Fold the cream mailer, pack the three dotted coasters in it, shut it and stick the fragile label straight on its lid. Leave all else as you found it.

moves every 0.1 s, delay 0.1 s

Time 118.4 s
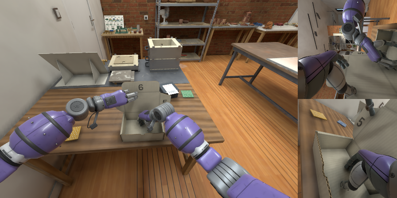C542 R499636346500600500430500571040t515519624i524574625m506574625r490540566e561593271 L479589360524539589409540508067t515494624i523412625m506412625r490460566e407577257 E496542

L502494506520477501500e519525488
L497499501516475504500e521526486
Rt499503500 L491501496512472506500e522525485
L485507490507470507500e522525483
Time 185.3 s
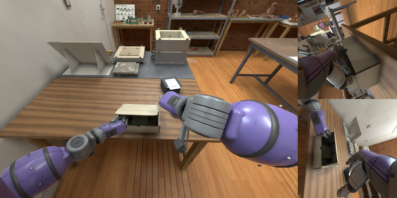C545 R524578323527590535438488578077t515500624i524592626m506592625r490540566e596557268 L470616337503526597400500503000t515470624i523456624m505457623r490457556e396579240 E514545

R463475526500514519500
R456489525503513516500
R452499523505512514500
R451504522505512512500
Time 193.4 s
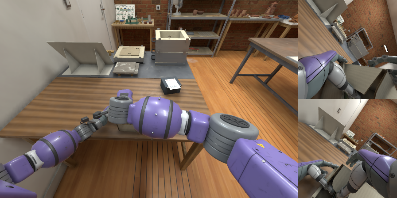C545 R475602345497595530491470595081t515496624i524592626m506592625r490540566e551563283 L469620353598501519519488403096t520512623i523394624m506391624r490460566e405583260 E514545

Rt500507501 Lt501499500m500507501
Rt499508501 Lt500499500
Rt499508500 Lt499500500m500507501
Rt500509500 Lt498501500
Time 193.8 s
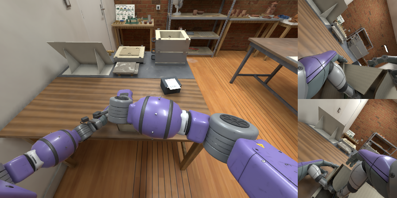C545 R475602345497595530491470595079t515497624i524592626m506592625r490540566e551563283 L469620353598501519519488403096t520510623i523394624m506392625r490460566e405583260 E514545

Rt500509500 Lm500507501
Rt500509501 Lt498501499
Lt497500499m500508501
Rr500499501 Lt497500500m500508502
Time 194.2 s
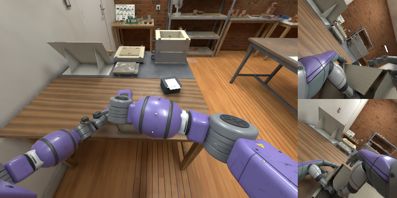C545 R475602345497595530491470595076t515501624i524592626m506592625r490541566e551563283 L469620353598501519519488403096t518512623i523394624m506392625r490460566e405583260 E514545

Lt499501500
Lt500501500m500508502
Rt499507500 Lt499500500
L499501500500504500500t499499500
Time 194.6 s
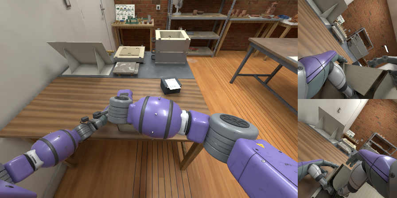C545 R475602345497595530491470595076t515501624i524592626m506592625r490540566e551563283 L469620353598502519519488403096t516513623i523394624m506393626r490460566e405583260 E514545

Rt499507501 L495501501500511500500
L491501502500517500500m500508501
L490501504500519500500
L490501504500518501500
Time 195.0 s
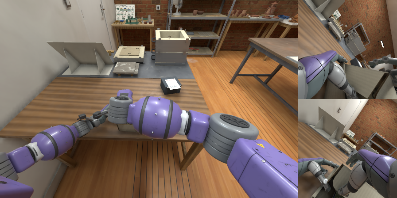C545 R475602345497595530491470595074t515502625i524592626m506592625r490540566e551563283 L466620353600501501501488401096t515512623i523394624m506394626r490460566e406578271 E514545

L490500503500518501500m500506500
Rr499500500 L492500502500515500500
R501501502t500505500 L496500501499508500500
hold
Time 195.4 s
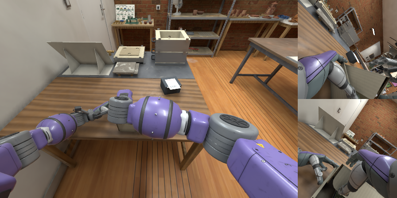C545 R474602345497595530491470595074t515503625i524592626m506592625r490540566e551563283 L463620354598501478479488403096t515512623i523394624m506395625r490460566e415577282 E514545

Rr500501501 Lm500505500
hold
R501506502498500500500t500504500
R500515502493500499500r501500501
